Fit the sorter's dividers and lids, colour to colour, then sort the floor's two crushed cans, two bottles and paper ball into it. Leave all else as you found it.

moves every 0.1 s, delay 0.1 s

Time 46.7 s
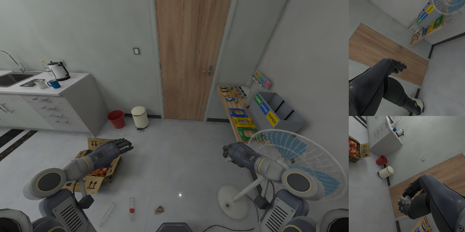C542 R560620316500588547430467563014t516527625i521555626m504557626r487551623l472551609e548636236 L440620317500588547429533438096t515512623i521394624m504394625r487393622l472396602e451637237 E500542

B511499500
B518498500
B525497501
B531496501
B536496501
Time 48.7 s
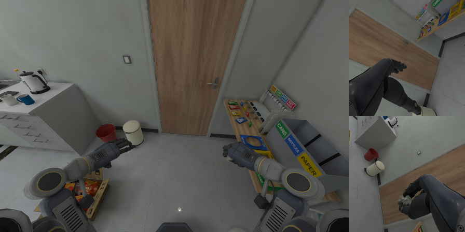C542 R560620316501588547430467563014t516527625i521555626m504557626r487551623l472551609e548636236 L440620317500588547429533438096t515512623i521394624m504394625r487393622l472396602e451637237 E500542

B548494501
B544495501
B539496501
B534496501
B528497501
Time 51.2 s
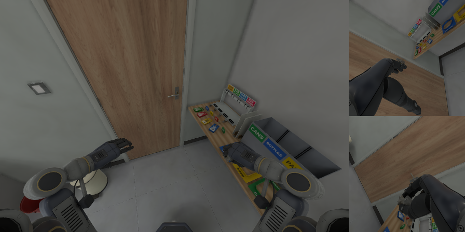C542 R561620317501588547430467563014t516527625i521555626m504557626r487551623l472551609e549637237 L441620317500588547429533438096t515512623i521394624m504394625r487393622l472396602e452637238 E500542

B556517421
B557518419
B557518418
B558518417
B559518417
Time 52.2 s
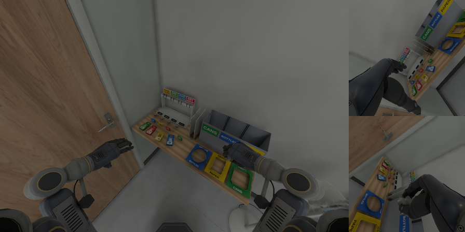C542 R561620317501588547430467563014t516527625i521555626m504557626r487551623l472551609e549636237 L441620317500588547429533438096t515512623i521394624m504394625r487393622l472396602e452637238 E500542

B552517426
B550516429
B547515432
B544515436
B542514441
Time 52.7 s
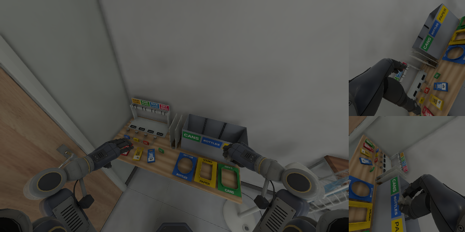C542 R561620316501588547430467563014t516527625i521555626m504557626r487551623l472551609e549636236 L441620317500588547429533438096t515512623i521394624m504394625r487393622l472396602e452637237 E500542

B539513446
B535512450
B531511455
B527509461
B523508467
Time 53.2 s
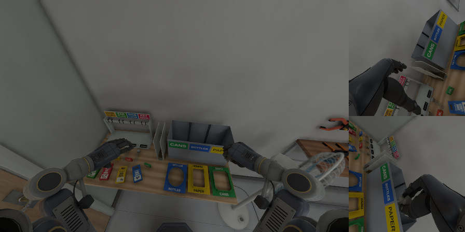C542 R561620316501588547430467563014t516527625i521555626m504557626r487551623l472551609e549636236 L441620317500588547429533438096t515512623i521394624m504394625r487393622l472396602e452637237 E500542

B519507473
B514506479
B510504485
B506502491
hold
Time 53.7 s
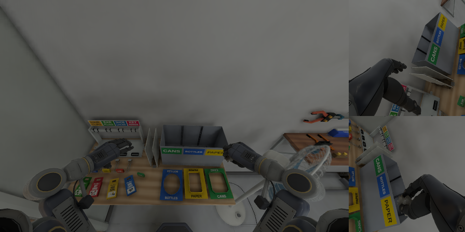C542 R561620316501588547430467563014t516527625i521555626m504557626r487551623l472551609e549636236 L441620317500588547429533438096t515512623i521394624m504394625r487393622l472396602e452636237 E500542

hold
hold
hold
hold
hold
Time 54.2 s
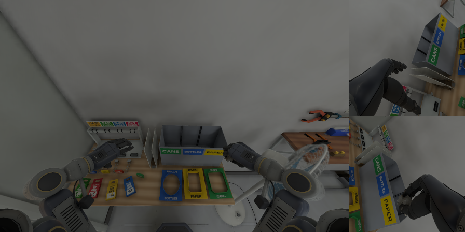C542 R560620317501588547430467563014t516527625i521555626m504557626r487551623l472551609e548637237 L440620317500588547429533438096t515512623i521394624m504394625r487393622l472396602e451637238 E500542

hold
hold
hold
hold
hold
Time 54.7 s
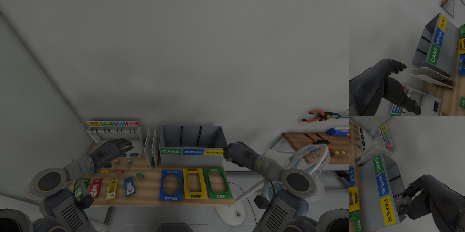C542 R560620316501588547430467563014t516527625i521555626m504557626r487551623l472551609e549636237 L440620317500588547429533438096t515512623i521394624m504394625r487393622l472396602e451637238 E500542

hold
hold
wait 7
R499509493 L503502504500503501500t500495501i500505501m500506500r500506500l500504502
R498521486500499500500e487495467 L507505511501505503500t500489501i500512501m500512500r500512500l500509505
R497531480500499499500e482490454 L510508516501507505500t500489501i500513501m500512500r500512500l500508504
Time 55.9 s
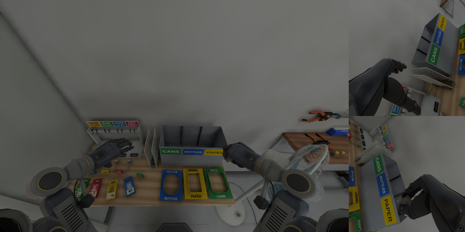C542 R560622315500588547430467563014t516527625i521555626m504557626r487551623l472551609e547636234 L441620318500588547428533439096t515511623i521396625m504395625r487394622l472397603e451637238 E500542

R496538476500498499500e477484449 L512510519501509505500t500487500i500512500m500512500r500512500l501506503
R496543473499498499500 L513511523501510505500t500488500i500511500m500512500r500512500l501508503
R496545473499498499500 L514511525501511506500t500488500i500511500m500512500r500512500l501508503
R496546473500498499500e486475458 L515512526501512507500t500487500i500511500m500512500r500512500l500510502
R496546473500498499500e496474459 L515512526501512506500t500489500i500511500m500512500r500512500l500513500
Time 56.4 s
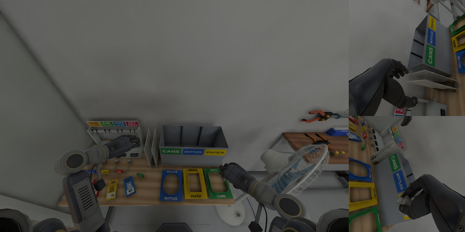C542 R558643303500589546427469561014t516527625i521555626m504557626r487551623l472551609e536627209 L448626330500588548416526453061t515492624i521416626m504415625r488415622l473410609e447637245 E500542

R496545472499498499500e501476466 L515512525501511506500t500490500i500512500m500512500r500512500
R497545472499498499500 L515511525502511506500t500491500i500513500m500512500r500512500l500509499
R496545473e500484482 L515511525502511506500t500491500i500506500m500510500r500510500l500512500
R495545473500498499500e505487484 L514512525501511506500t500491500i500506500m500505500r500505500l500511500
R496545472499498499500e503492490 L514512525501511506500t500498499i500504499r500503500
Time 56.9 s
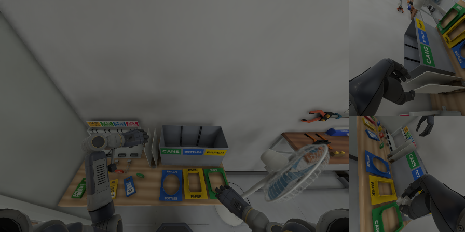C542 R556672287500589545425470559014t516527625i521555626m504557626r487551623l472551609e535614191 L457634347500587550404514475026t515475625i521433626m504434625r488434622l473429609e444635259 E500542

R497545473499498499500 L515512525501511506500t501487496i500511497m500505498
R496543474499498499500 L514511524501511506500t500498499i500502499m500501499
R496541475500498499500 L513510522501510506500t501488497i500505499m500503499
R496535479500498499500 L511508519502508505500t502483495i499507498m500504499
R497527483 L509507515501507504500t500504501i500497501m500499501
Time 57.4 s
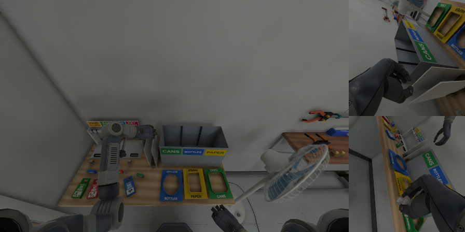C542 R554694274500590544422472556014t516527625i521555626m504557626r487551623l472551609e535614191 L464640359500586550400504494013t516466622i521440624m504437624r488436622l473434609e442631270 E500542

R499514490 L505503508501504502500t500500501i500500501m500501500
R500504496 Lt498513504i501493502m500497501
hold
Lt499506502m500498501
L500500499
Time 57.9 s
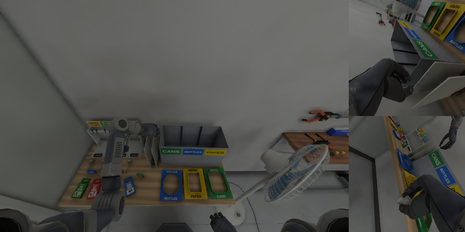C542 R553701269500590544422472556014t516527625i521555626m504557626r487551623l472551609e534615192 L466642364500586552400500501015t515467624i521438625m504438625r488436622l473434609e442630274 E500542

hold
L500504499
L501514498
L502522497
L502524497
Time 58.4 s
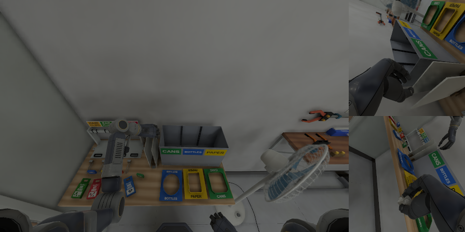C542 R553701269500590544422473556014t516527625i521555626m504557626r487551623l472551609e535615192 L467646364500586551400500500018t515470625i521437625m504436625r488436622l473434609e442631271 E500542

L501523498
L501519499
L500513499
L500506498500499500500
hold
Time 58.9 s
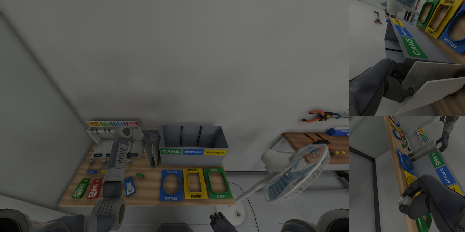C542 R553701269500590544422473556014t516527625i521555626m504557626r487551623l472551609e535615192 L467656364500586552400500500018t515470625i521437625m504437625r488436622l473434609e443632268 E500542

hold
hold
Lt500494500i500504500m500504500r500505500l500504500
L501499499m500505500
Lt500494500i500505500r500505500l500504500
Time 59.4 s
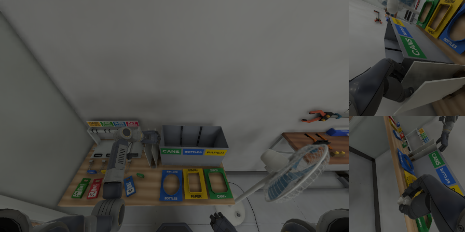C542 R553701269500590544422473556014t516527625i521555626m504557626r487551623l472551609e535615192 L467657363500586551400501500016t515469625i521438625m504439625r488437622l473435609e443632268 E500542

Lt500495500i500505500m500505500r500505500l500504500
Lt500495500i500505500m500505500r500505500l500504500
Lt500495500i500505500m500505500r500506500l500504500
Li500505500m500505500r500506500l500504500
Lt500495498i499502499m500501499r500506500l500507500
